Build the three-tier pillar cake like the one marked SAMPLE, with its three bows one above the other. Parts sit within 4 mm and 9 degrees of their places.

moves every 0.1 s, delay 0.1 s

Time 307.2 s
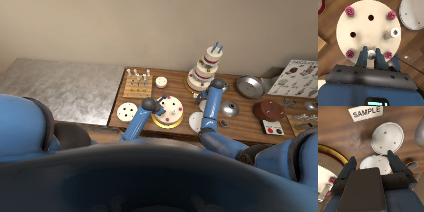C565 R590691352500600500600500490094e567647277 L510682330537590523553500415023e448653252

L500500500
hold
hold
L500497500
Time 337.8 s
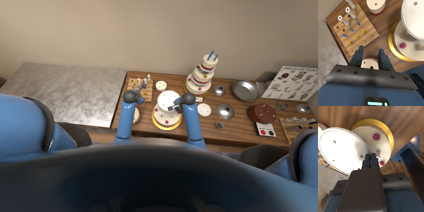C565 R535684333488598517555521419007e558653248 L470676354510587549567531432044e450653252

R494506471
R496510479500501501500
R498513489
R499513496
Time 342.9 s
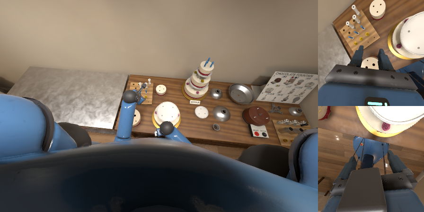C565 R508705294492599508596505529094e568651234 L469675354509587549566531432044e447653252

B500538501
B500544501
B500545500
B500541500
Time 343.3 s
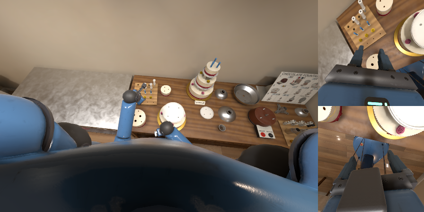C565 R509704294493599508596505529094e569651234 L470676354509587549567531432044e448653252

B500531500
B500519501
hold
hold
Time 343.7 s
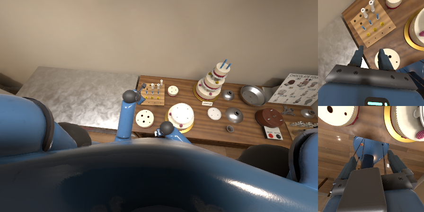C565 R510704294493599508596504529094e573651234 L471676354510586549567531432044e452653252

hold
hold
L498500500
hold
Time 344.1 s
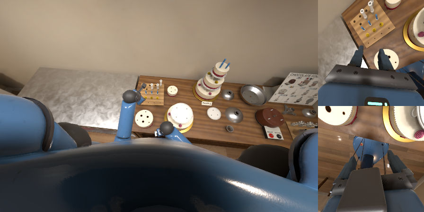C565 R508705294492599508596505529094e569651234 L469675354509587549566531432044e448653252

hold
hold
hold
hold
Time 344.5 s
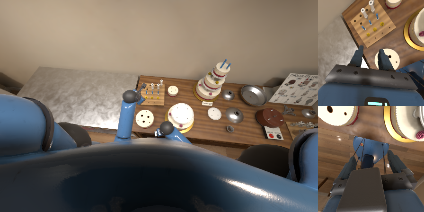C565 R509704294493599508596504529094e571651234 L470676354510587549567531432044e450653252

R500500502500498500500 L499503498500508505500
R497501505500495499500 L495507496499517510540
R496502507500493499500 L493511494499524513540
R496503508500492499500 L493513493499529515540
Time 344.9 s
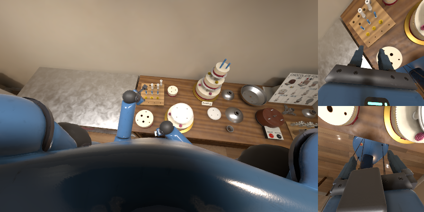C565 R508705296493599508594504533094e569651235 L468677353509588547551537422044e450653251

R496503510500491499500 L493513493498531516540
R495503512500489499500 L493512493498532516540
R495504512500487499500 L494513493499533516533
R494504513500487498500 L493514492499533515500
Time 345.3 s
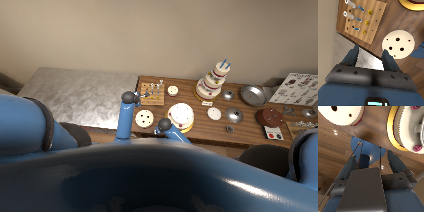C565 R506706300493600507588503548094e565652239 L466683350509591540500541409082e450653250

R494504513500487498500 L492513493498533514500
R494504513500487499500 L493513493498533514500
R494504514500487499500 L493513492498533513500
R495504514500487499500 L493513492498533513500
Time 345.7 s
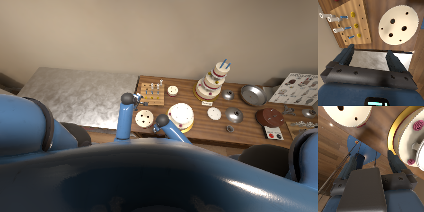C565 R504708305494600505578501562094e561653243 L463689347508593535453534418094e450652250

R495504513500487499500 L493513493498534512500
R494504513500487499500 L494512493497534512500
R494504513500487499500 L493512492497534511500
R494504514500487499500 L493513492497535510500
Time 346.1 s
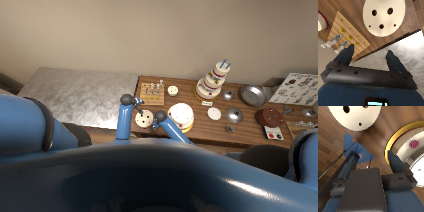C565 R501710312495600504562500578094e555653249 L460695344506596527411517458094e450652249

R494504514500487499500 L493513492497535509500
R494503514500487499500 L493513493497535509500
R495503513500487499500 L493513493497535508500
R495504513500487499500 L493513493497535507500
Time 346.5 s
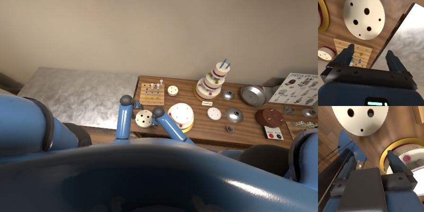C565 R499712318496600503545499589094e551652255 L456701340505598519400503509094e451652250

R494504513500486499500 L493512492497535507500
R494504513500486499500 L493512492497535506500
R494504513500487499500 L493513492497535506500
R494504513500488499500 L493513493497535505500
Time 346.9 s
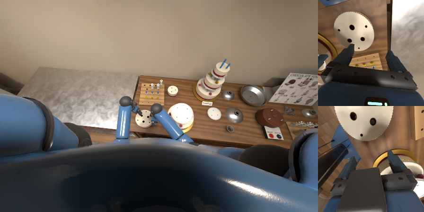C565 R496714323497600502528499596094e548651259 L454706337504599513415497553094e451653250

R495504512499488499500 L493512493497536504500
R496503511499489499500 L493512493496536504500
R496502510500491500500 L493512492496535503500
R497502508500492500500 L494512493496534502500
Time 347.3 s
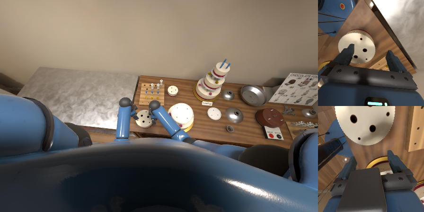C565 R494716328498600500510500600094e544650265 L451712334503600506455496589094e451653251

R497501506500494500500 L495510494497528502500
R498501504500496500500 L496507495498520501500
L498503497499511500500
hold
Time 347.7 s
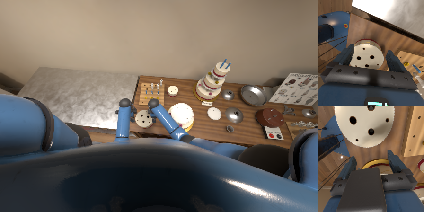C565 R493717331498600500500500600094e542649268 L448716331502600500496500600094e451653251

hold
hold
R500500500
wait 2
R499509500 L498510500
R498520500500499500500 L497521500
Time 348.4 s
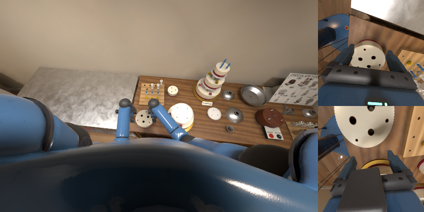C565 R493717331498600500500500600094e542649268 L448717331502600500499500600094e451653252

R498531500 L499530500
R497537500 L500536500
R497536500 L502536500
R497530500 L503530501
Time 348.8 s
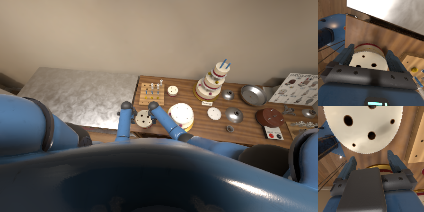C565 R491731332498600500499500600094e538647272 L448731331502600500499500600094e451653254

R497522500 L503522500
R497514500 L503514499
R498506500 L502506500
L501501500
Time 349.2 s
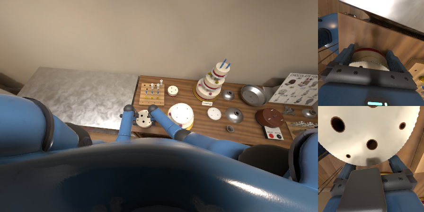C565 R490740332498600500499500600094e535645275 L449740331502600500499500600094e451653256

hold
R500500500 L500500500500501500500
L500500500
hold
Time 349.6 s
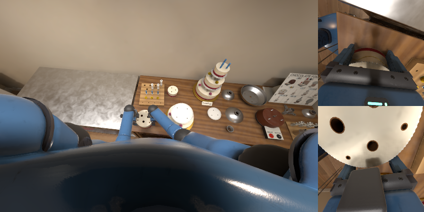C565 R490740332498600500499500600094e535645276 L449740331502600500500500600094e451653257

R499499500
R497499500 L503499500
R494500500 L506499500
R493500500 L508500500
R491500500500500500500 L509500500
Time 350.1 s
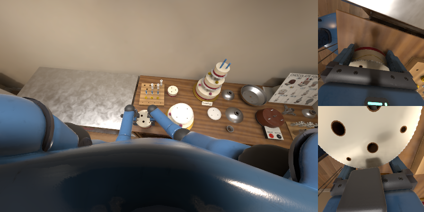C565 R489740332498600500499500600094e534644276 L450740331501600500500500600094e451653257

R489500500 L510500500
R489498500 L510499500
R489492500 L510492500
R489483501 L510484500
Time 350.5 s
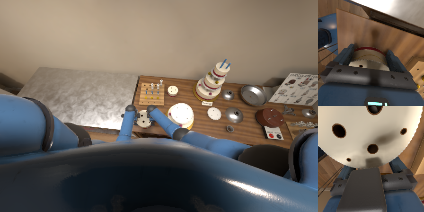C565 R489740331500600500500500600094e533644277 L451740331500600500500500600094e451653257

R490473502 L510474501
R491467501501501501500 L512468501
R496461500501502501500 L516463501500502498500
R502458499501504501500 L522459503500504498500
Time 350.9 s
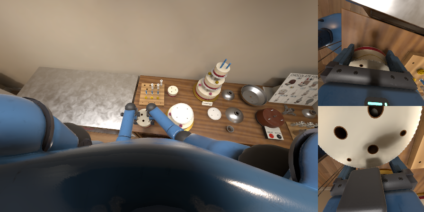C565 R489730331500600499500501600094e538647271 L453729331500600500501500600094e451653253

R508459499501506501500 L528460504500507498500
R512462499501508501500 L532464505500508498500
R516466499500509501500 L536467506500509498500
R518468499500510501500 L539470507500510498500
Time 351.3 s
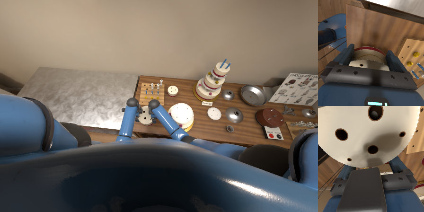C565 R497714330500600500511500599094e545650265 L462714333500600500511500599094e451653255

R520471498501510501500 L541473506500511498500
R521473498501510501500 L541474506500511498500
R522474498501511501500 L542475505499511498500
R522474499501511501500 L543476505499512498500
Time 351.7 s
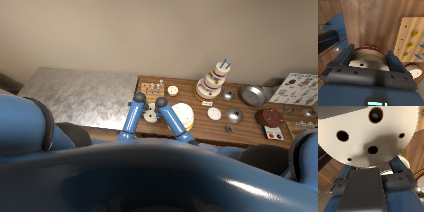C565 R507704328500600500524500597094e549651260 L474704336500600500524500597094e452653260

R523476499501511501500 L543477505499512498500
R523478500501511501500 L544479505499512498500
R525481500501512501500 L546482504499512498500
R526484500501512501500 L547485504499513498500
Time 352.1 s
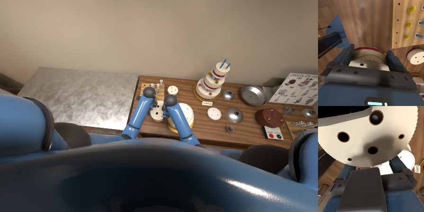C565 R522694326499600500543500590094e555652254 L492694340499600500543501590094e458651271

R526488500501512501500 L548490503499513498500
R527492501501513501500 L548493503499513498500
R527494501502513500500 L549496502499513498500
R528496501502513500500 L549497502499513498500
